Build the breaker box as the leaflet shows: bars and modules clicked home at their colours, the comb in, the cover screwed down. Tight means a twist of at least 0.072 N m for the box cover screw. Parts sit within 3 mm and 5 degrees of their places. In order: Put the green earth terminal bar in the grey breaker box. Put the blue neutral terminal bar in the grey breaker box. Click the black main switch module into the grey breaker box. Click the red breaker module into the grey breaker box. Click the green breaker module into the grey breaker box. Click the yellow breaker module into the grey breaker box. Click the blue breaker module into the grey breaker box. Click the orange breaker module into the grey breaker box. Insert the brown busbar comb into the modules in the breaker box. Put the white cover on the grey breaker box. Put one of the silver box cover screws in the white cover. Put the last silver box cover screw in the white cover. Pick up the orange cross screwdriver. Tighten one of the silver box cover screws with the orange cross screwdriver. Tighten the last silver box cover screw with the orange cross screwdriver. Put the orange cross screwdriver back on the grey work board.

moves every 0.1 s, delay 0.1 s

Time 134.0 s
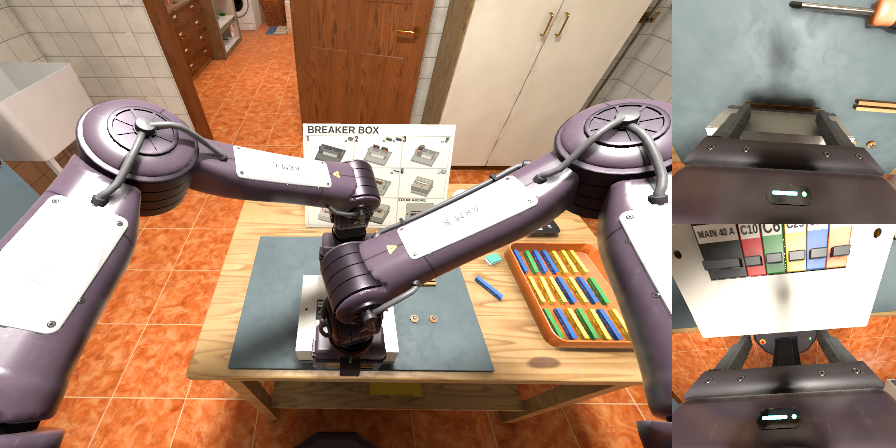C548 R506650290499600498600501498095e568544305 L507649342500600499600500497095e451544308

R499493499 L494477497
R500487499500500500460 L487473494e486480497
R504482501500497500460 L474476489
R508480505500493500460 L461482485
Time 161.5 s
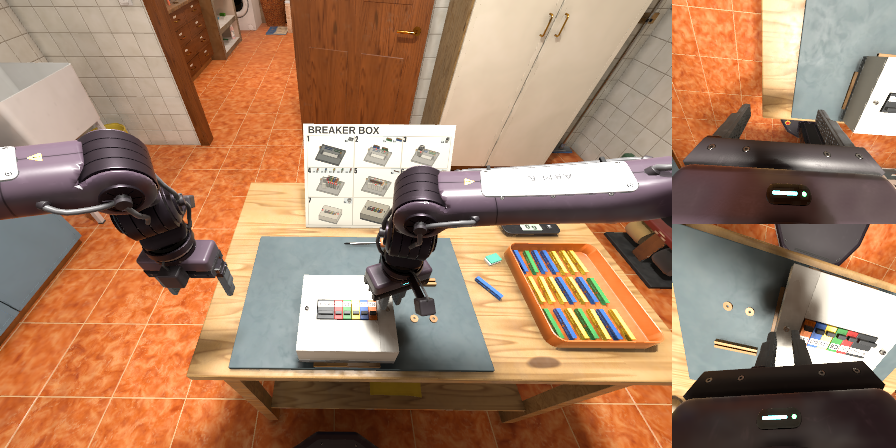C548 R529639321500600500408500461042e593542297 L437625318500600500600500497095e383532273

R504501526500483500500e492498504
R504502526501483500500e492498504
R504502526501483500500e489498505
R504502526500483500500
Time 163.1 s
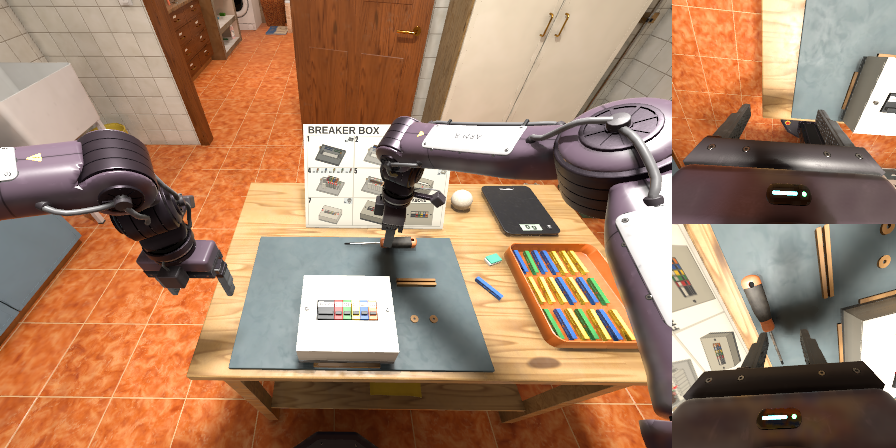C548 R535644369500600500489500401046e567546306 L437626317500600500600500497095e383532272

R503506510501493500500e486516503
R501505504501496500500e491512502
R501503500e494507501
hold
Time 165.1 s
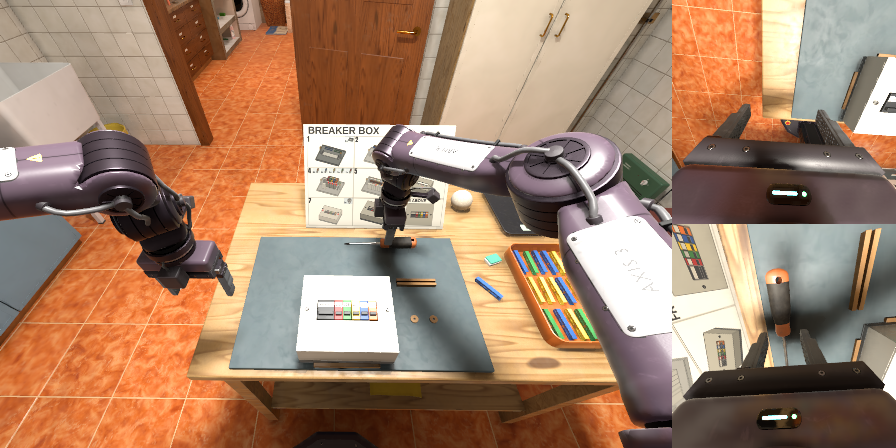C548 R536655373500600500497500400046e562555307 L437626317500600500600500497095e383532272

R500523500500499500500
R500518499
R501510498
R501504498
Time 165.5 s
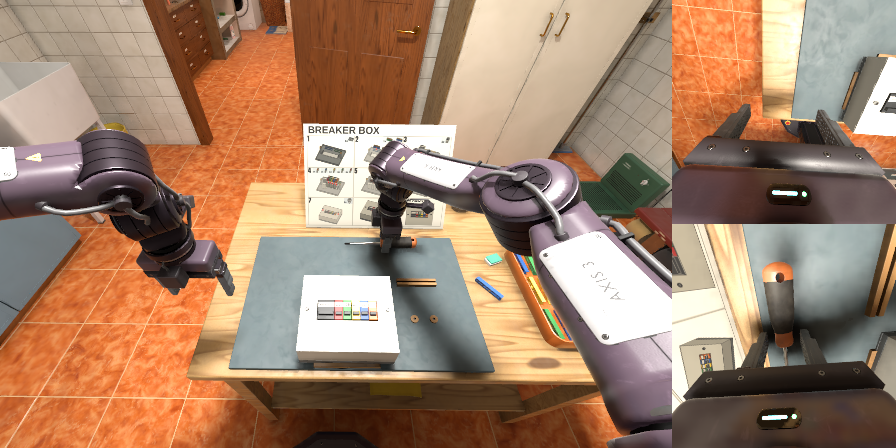C548 R536662373500600500498500400046e558562307 L437625317500600500600500497095e383532272

hold
R501499498
R501499498500500500460
R501499498500500500460
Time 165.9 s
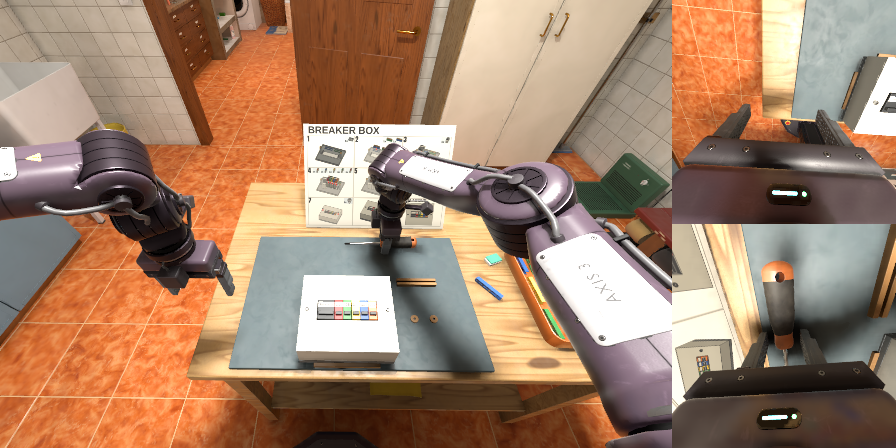C548 R535662373500600500498500400046e558562307 L437625317500600500600500497095e383532272

R501499498500500500460
hold
R502499497
R502499497500500500461
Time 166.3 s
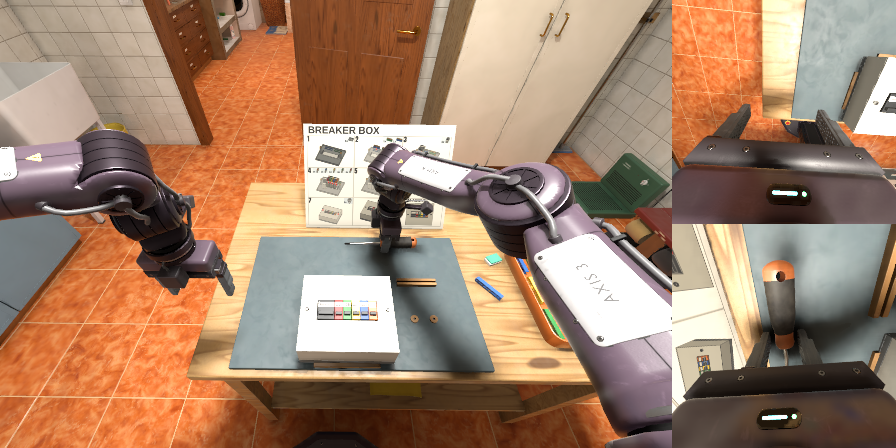C548 R535662373500600500498500400027e558562307 L437625317500600500600500497095e383532272

hold
hold
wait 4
R501492498
R501484498
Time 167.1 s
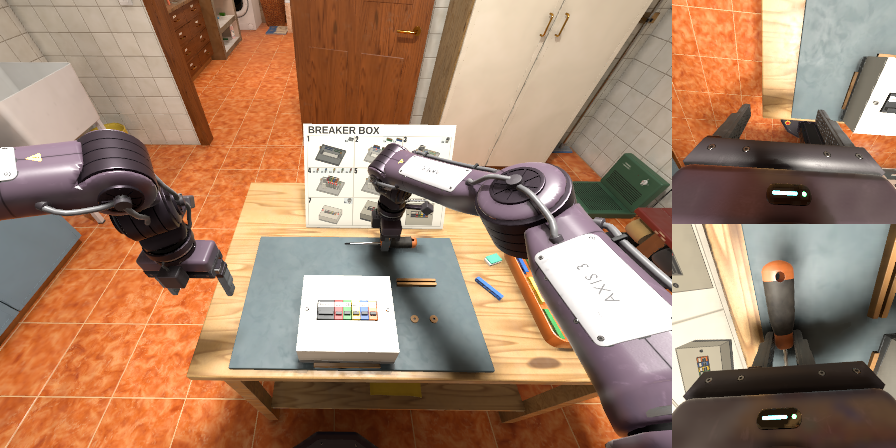C548 R535661373500600500498500400026e558562307 L437625317500600500600500497095e383532272

R501472498
R501463496
R501458496500499501500
R501460495499497501500
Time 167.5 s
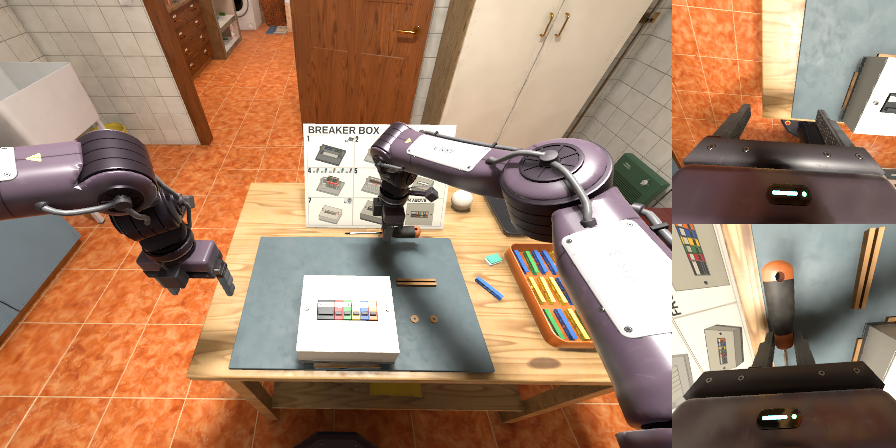C548 R535644373500600500499500400026e563552307 L437625317500600500600500497095e383532272

R500467492500491502500
R497477487500485503500
R496486483501479505500
R496491481501475506500e522486493
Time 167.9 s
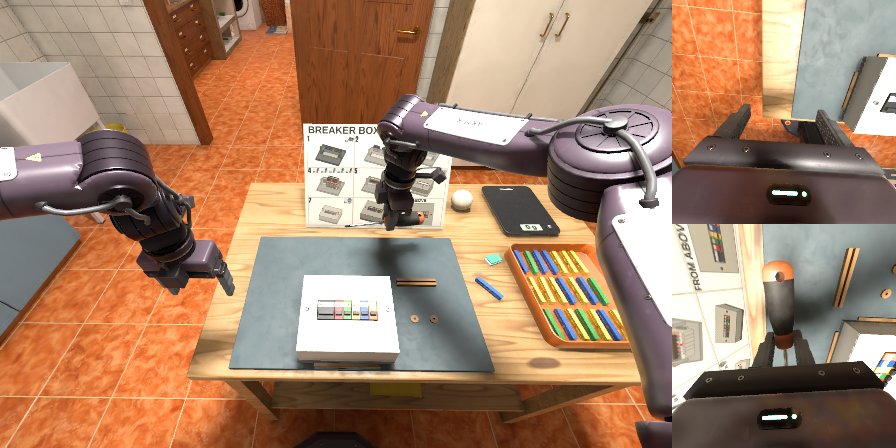C548 R534635368494600500525502403026e572544305 L437626317500600500600500497095e383532272

R495492480502473507500
R495492480503473506500
R495493480504473506500
R495493480504473507500
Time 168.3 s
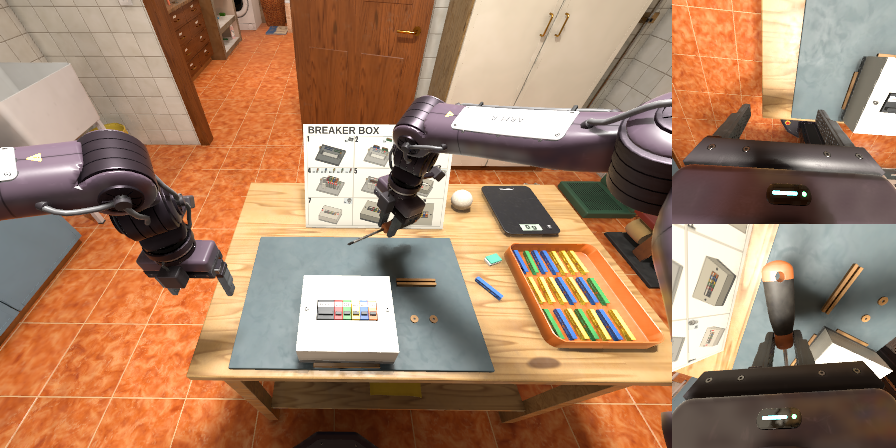C548 R531633360486599501558509419026e582538301 L437626317500600500600500497095e383532272

R495493480504474507500
R495493480505474506500
R494493480506474506500e514492491
R494493480507474506500e514492490
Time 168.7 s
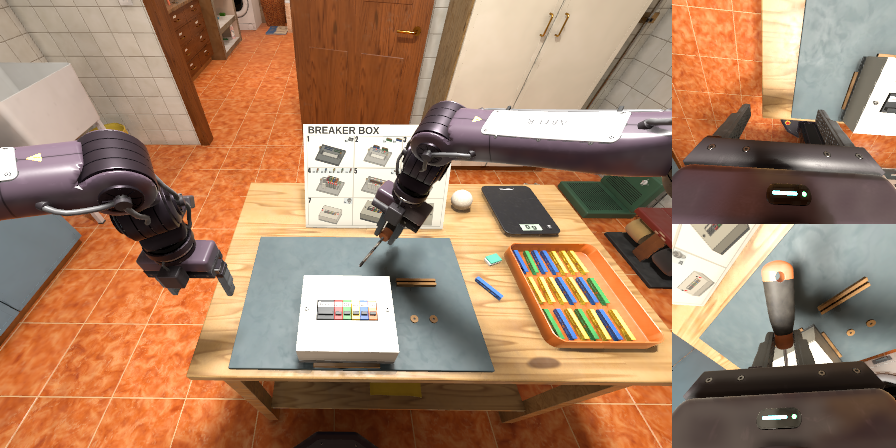C548 R528630352476597501584521449026e590535296 L437626317500600500600500497095e383532272

R495492481508474506500e514494490
R495492481508475506500e514496490 L501498498500499499460
R495492480508475506500e513496490 L507496498500495497460
R495492480509475506500e514497489 L514493498499490495460
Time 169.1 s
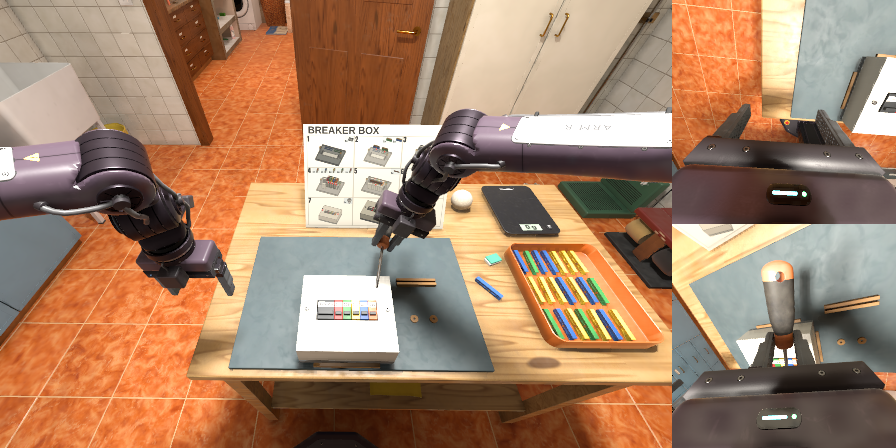C548 R525627343466594502594534494026e597532291 L439624317503600500600497502092e383533272

R495493480510475507500e513498489 L525488497498482492500
R494493480510475507500e514499489 L536483496497475488467
R495492480511475506500e516507490 L541481495495471485500
R495492481512476506500 L543480495494469485500
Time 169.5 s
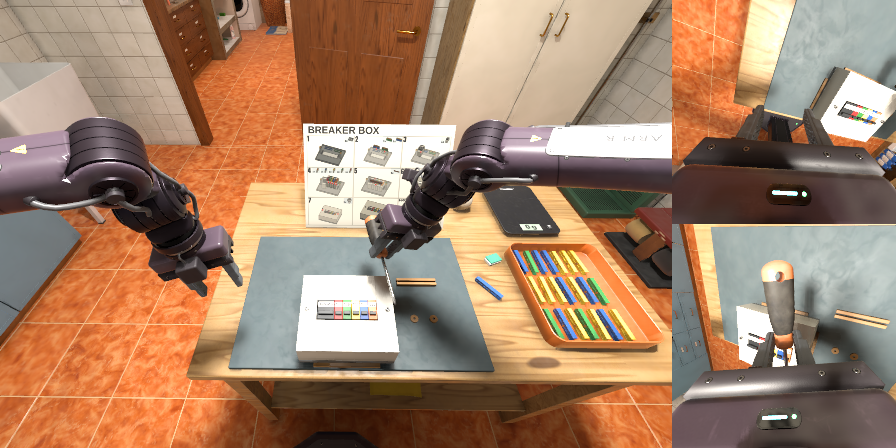C548 R523624335456590502585540535026e604533285 L454618316522598499589481541055e382534271

R494492481512476506500 L544479495492469485500
R494492480513476506500 L543478496490470484500
R495492480513476506500 L543478496488471484500
R495492480513477506500e514510488 L543478495486472484500e501504503
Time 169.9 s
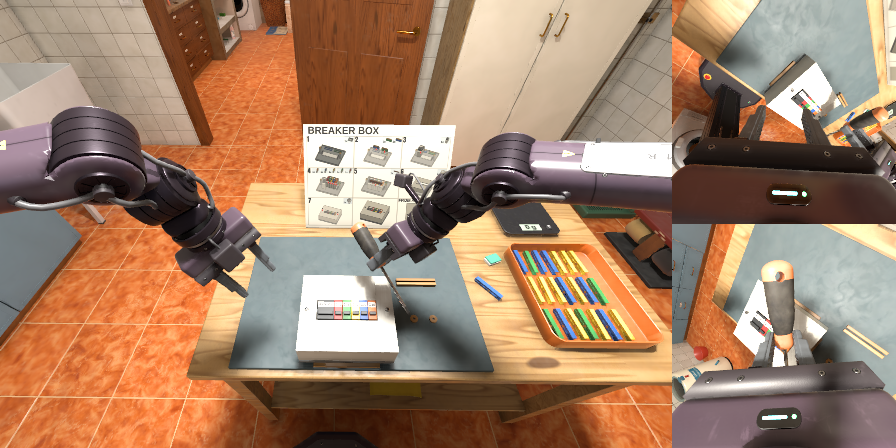C548 R520620327448585502561536570026e611534280 L474608314544590498556474579052e381537272

R494492481514478506500 L543478495484472484500e501504504
R494493480515478506500 L543478496483473484500e502507506
R494492480516478506500 L541478496483475485500e502507507
R495492480516478506500 L537480496483478486500e502507507
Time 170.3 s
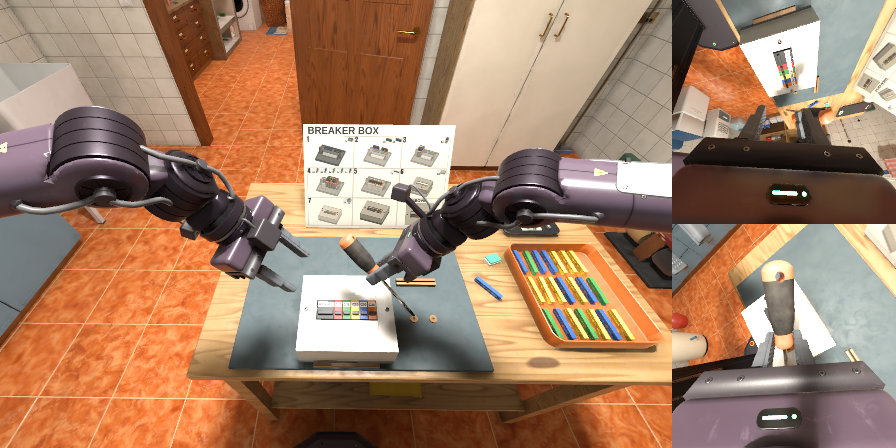C548 R517617318440580503531520593026e616536273 L492599312564577498516489598052e382538274

R495492481516479506500e512513487 L528485497486484489500
R495493482515481506500e511515488 L518490498491490493500
R496495487512486504500e507508492 L509495499496495496500
R497496491508491503500
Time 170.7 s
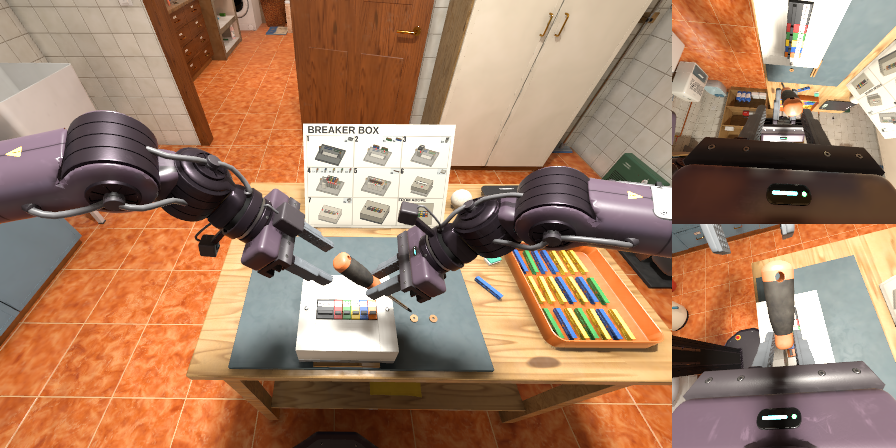C548 R515615312434575503507503600026e621541268 L499595312571571498502500600052e382540276

hold
R499499498501499500500
R500499499
hold
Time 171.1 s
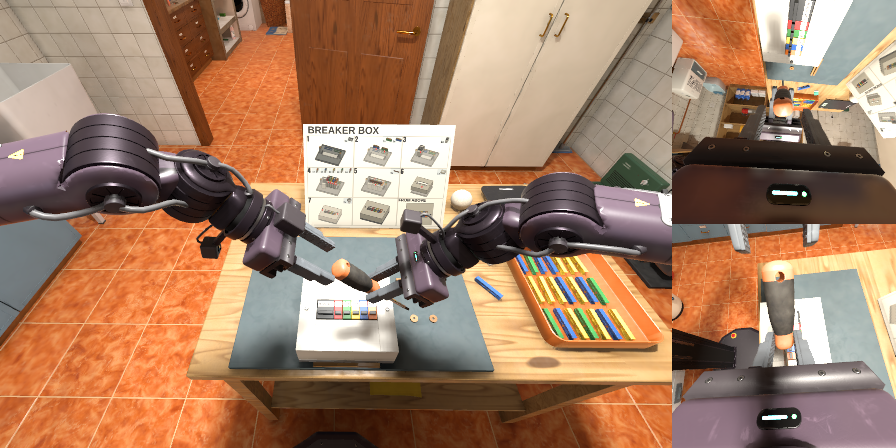C548 R515615311433574503503499600026e621541267 L499595312571570498502500600052e382540276

hold
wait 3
L502501499
L504503498
L509508498500501500500
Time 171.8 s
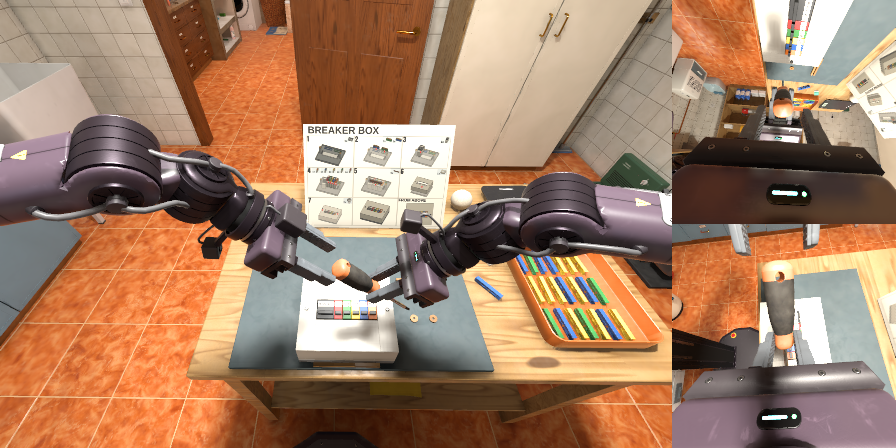C548 R515615311433574503503499600026e621541267 L499596312571570498502500600052e383540277

L513512498
L516515499
L517517499
L517517498
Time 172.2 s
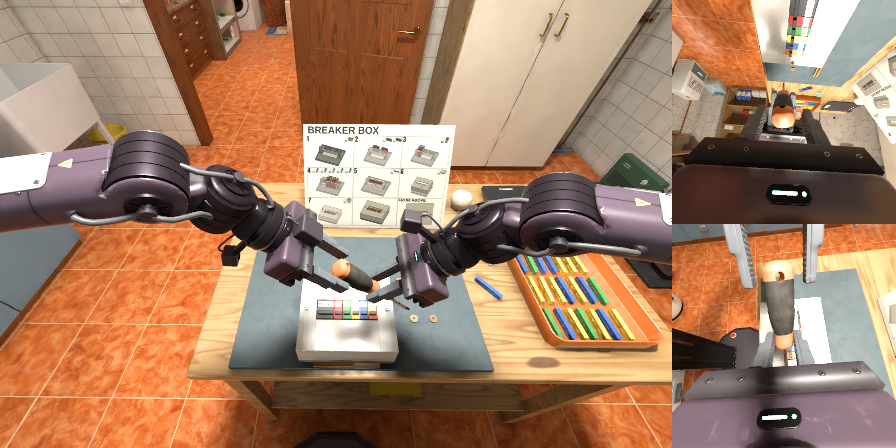C548 R515615311433574503503499600026e621541267 L506602312571571497503500600052e388542283

L515515498
L511510498
L507506498
L503503499
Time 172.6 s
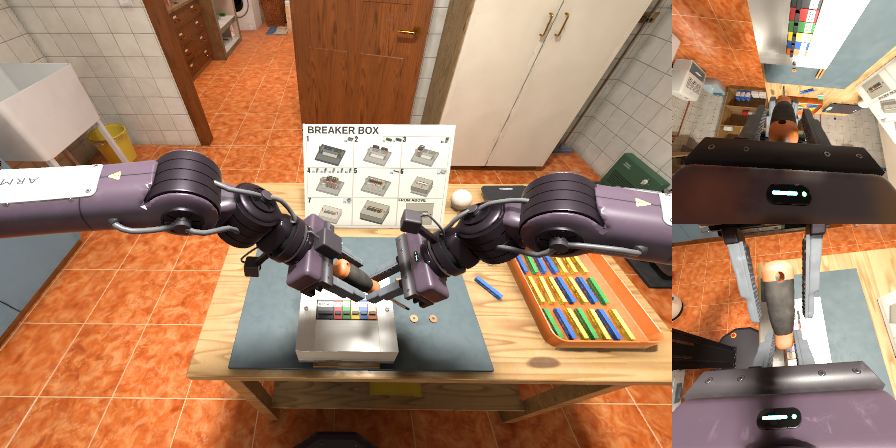C548 R515615311433574503503499600026e621541267 L511608311571570498503500600052e392543288

hold
hold
L499499498500500500460
L499499498500501500460
L499499499500500500460
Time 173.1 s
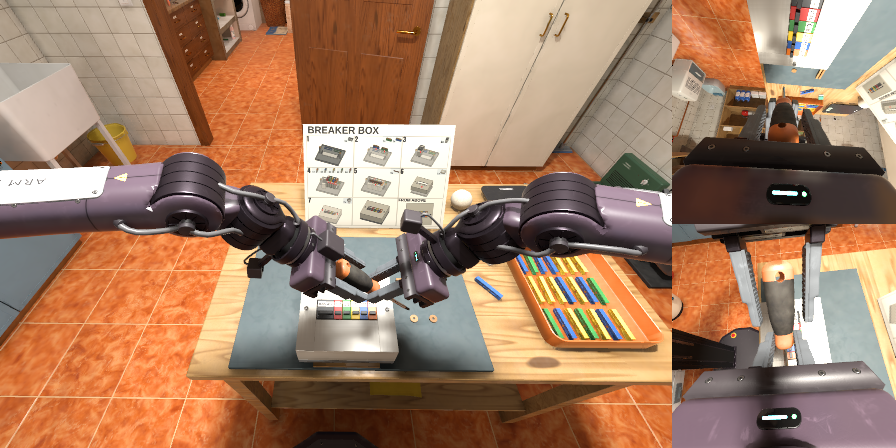C548 R515614311433574503503499600026e621541267 L512608311571570497504500600052e392544288

hold
L500500499
L500500499500500500463
hold
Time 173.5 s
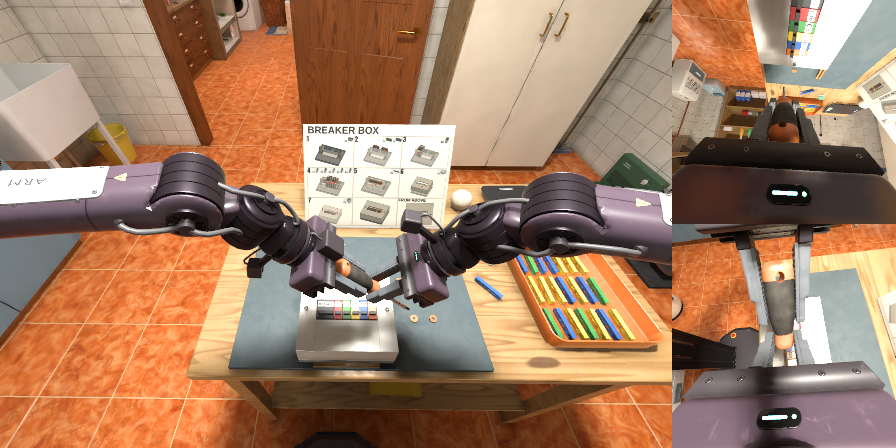C548 R515615311433574503504499600026e621541267 L512608311571570497503501600033e392544288

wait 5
R499499498500499500520
hold
hold
L500499498501501500500
L500499498
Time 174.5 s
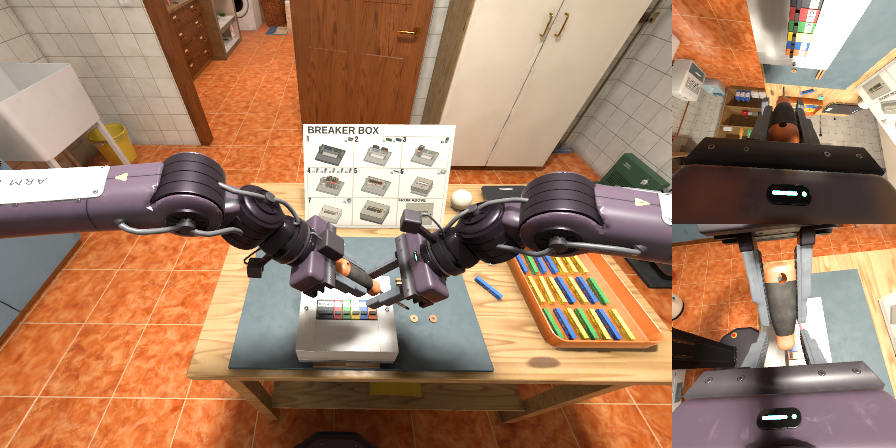C548 R515614311433574502503500600046e621541267 L512608311571571497504500600033e392544288

L500499499500500500500
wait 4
R499500499
hold
hold
